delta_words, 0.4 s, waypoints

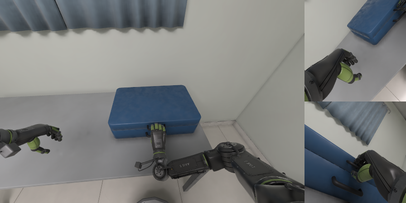R 9 555 374, -8 48 87, -2 -88 48, 13, tips 14 36 123, 21 65 125, 3 62 125, -13 64 121, -28 68 109. L -416 443 224, 0 100 -1, -22 -1 -98, 38, tips 15 -20 125, 21 -74 126, 4 -74 126, -12 -75 121, -28 -77 109. Base. Head -7 42. Camera 1432, 0 67 74, 100 0 0

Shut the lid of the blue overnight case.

R right 0 tipaway 0 open 11t501491502i499502501m501504500r501504500l501502500 L away 1 open 4t500503500i500498500m500498500r500498500l500498500 B500500500 E500499
